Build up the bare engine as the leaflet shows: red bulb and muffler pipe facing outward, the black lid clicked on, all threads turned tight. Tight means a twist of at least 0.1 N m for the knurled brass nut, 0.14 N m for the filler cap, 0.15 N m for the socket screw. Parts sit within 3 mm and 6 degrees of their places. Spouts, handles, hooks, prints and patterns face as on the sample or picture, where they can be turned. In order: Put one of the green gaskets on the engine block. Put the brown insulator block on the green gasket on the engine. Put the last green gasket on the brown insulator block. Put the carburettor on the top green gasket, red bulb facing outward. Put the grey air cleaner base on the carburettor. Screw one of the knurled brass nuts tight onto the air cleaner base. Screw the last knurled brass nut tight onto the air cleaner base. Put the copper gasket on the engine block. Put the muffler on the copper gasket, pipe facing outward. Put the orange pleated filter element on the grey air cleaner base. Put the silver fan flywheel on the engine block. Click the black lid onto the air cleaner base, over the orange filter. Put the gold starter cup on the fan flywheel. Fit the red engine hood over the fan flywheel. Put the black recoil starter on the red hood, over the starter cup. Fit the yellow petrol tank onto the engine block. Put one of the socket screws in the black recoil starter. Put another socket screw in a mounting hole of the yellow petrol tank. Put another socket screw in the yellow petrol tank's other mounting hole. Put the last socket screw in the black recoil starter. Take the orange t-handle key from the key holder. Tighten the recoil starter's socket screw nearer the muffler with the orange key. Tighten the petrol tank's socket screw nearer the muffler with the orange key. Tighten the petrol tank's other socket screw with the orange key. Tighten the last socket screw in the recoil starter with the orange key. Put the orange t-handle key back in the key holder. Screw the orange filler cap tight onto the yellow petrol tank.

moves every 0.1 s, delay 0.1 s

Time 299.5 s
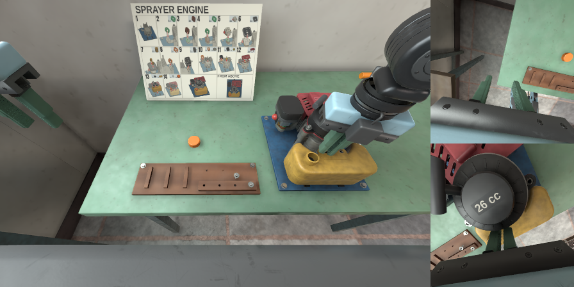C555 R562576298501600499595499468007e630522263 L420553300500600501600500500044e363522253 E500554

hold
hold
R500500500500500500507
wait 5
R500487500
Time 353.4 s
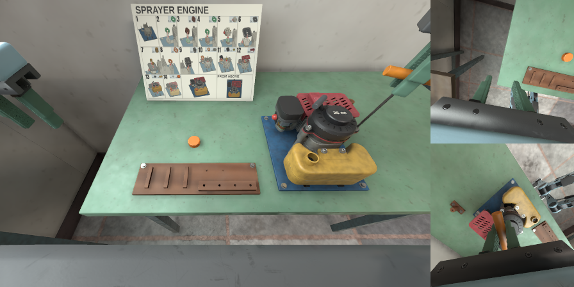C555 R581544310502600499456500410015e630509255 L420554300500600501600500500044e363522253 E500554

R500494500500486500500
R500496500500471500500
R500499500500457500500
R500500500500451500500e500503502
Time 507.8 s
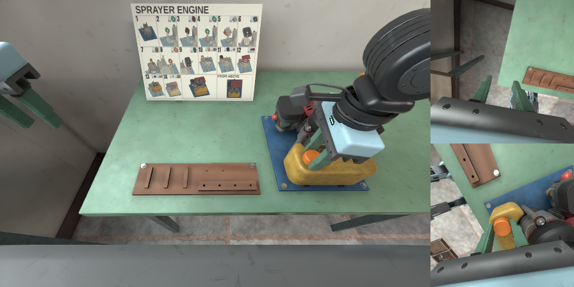C555 R552575293500600500516500599035e626523269 L420554300500600501600500500044e363521253 E500554

R501500498500516500500
R501500498499516500500
R501499498499516500500e499495499
R501499498499516500500
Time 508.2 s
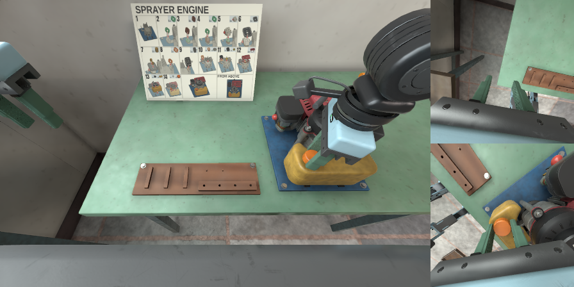C555 R552575293500600500539500592035e626523268 L420553300500600501600500500044e363521253 E500554

R501499498499513500500
R501499498499509500500
R501499498499507499500
R501499498500507499500
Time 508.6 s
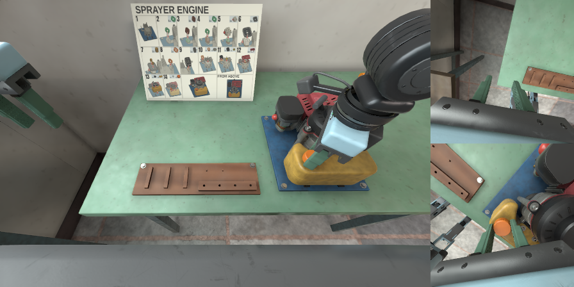C555 R552576293500600500555500583035e626522268 L420554300500600501600500500044e363521253 E500554

R501499498500506500500
R501499498499507500500
R501499498499511500500
R501499498499515500500
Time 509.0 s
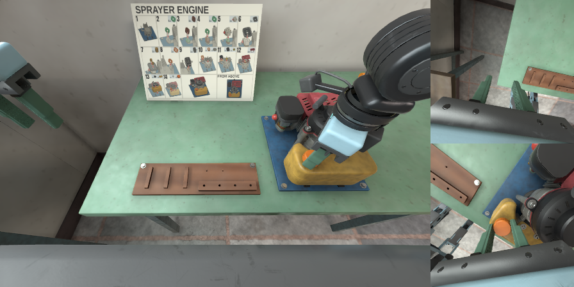C555 R552576293500600500563500578035e626521268 L420554300500600501600500500044e363521253 E500554

R501499498499513500500
R501499498499509500500
R501499498500507500500
R501499498500506500500
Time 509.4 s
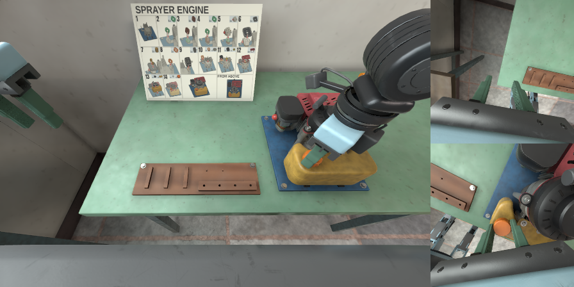C555 R552576293500600500576500565035e626521268 L420554300500600501600500500044e363521253 E500554

R501499498499506499500
R501499498499507499500
R500499498499511500500e500496499
R500499498500515500500
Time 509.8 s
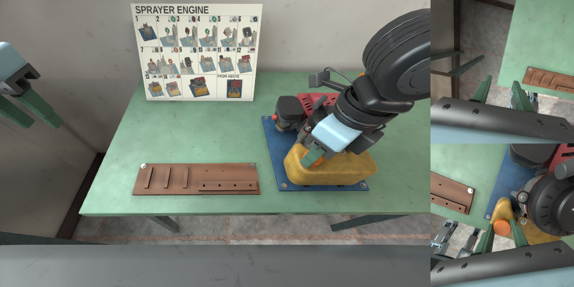C555 R552576293501600500581499558035e625521268 L420554300500600501600500500044e363521253 E500554

R500499498500513500500
R500499498499508500500
R500499498499506500500
R500499498499506500500
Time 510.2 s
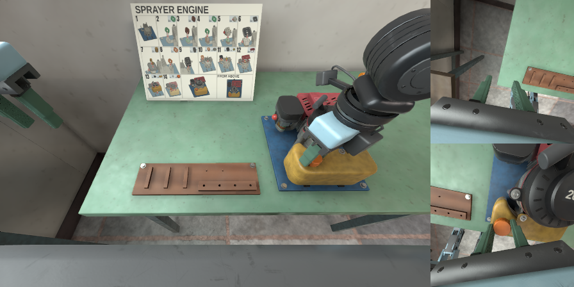C555 R552576293501600500590499544035e625520268 L420553300500600501600500500044e363521253 E500554

R500499498499507500500
R500499498500507500500
R500499498500511500500
R500499498499515500500
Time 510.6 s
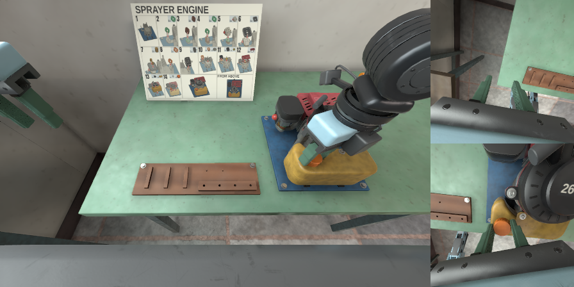C555 R552576293501600500594499535035e625520268 L420553300500600501600500500044e363521253 E500554

R500499498499513500500
R500500500500497500500
hold
hold
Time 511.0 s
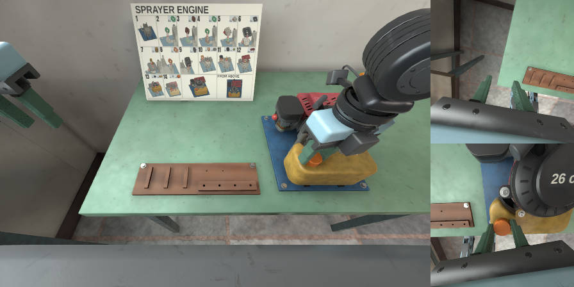C555 R552576293501600500597499525035e625520268 L420553300500600501600500500044e363521253 E500554

hold
hold
R500500500500513500500
R500500500500524500500
R500500500500519500500
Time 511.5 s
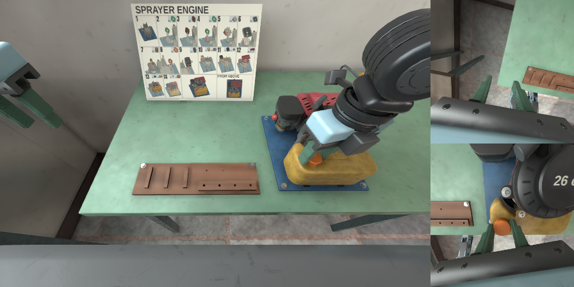C555 R552576293501600500598499520034e625520268 L420553300500600501600500500044e363521253 E500554

hold
hold
hold
R500500500500501500510
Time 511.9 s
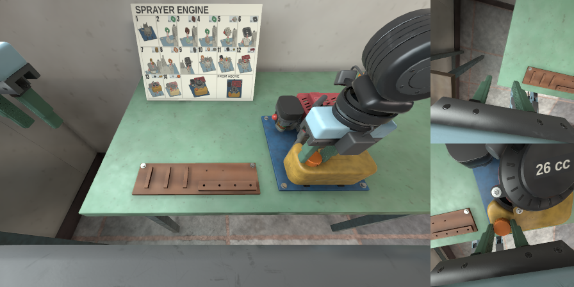C555 R552576293501600500600499504034e625520268 L420553300500600501600500500044e363521253 E500554

R500500500500501500509
hold
hold
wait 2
R500490500
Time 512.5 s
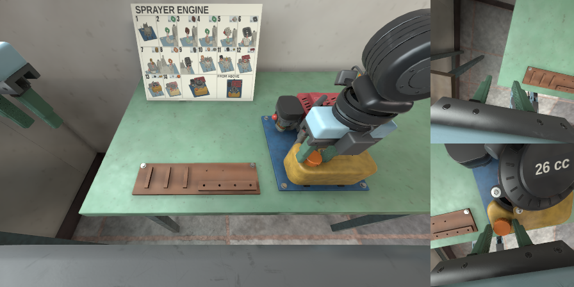C555 R552576293501600500600499503043e625520268 L420553300500600501600500500044e363521253 E500554

R503480500e501490495
R514474502e507490487
R526473506500499500500e515495479
R534476508
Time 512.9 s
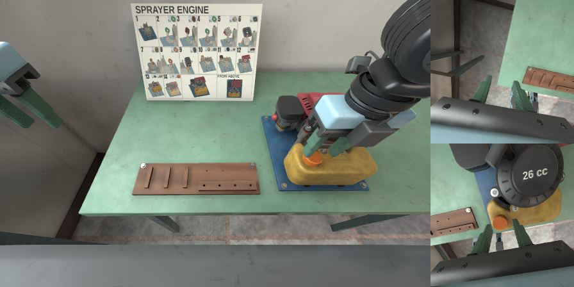C555 R555568293501600500600499503043e627517265 L420553300500600501600500500044e363521253 E500554

R538479509
R539481509499499500500
R538482509
R529487507
